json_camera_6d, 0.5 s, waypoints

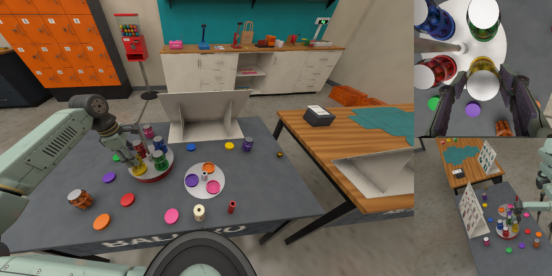R -308 79 576, 14 70 70, 29 65 -70, 55. Base. Camera 1354, 0 -74 -68
{"arm": {"position": [-0.308, 0.079, 0.576], "rotation": [0.946, -0.305, 0.114, 0.294, 0.648, -0.702], "gripper": 0.055}, "base": [0.000, 0.000, 0.000]}

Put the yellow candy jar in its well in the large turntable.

{"arm": {"position": [-0.309, 0.085, 0.582], "rotation": [0.946, -0.302, 0.116, 0.294, 0.651, -0.700], "gripper": 0.045}, "base": [0.000, 0.000, 0.000]}
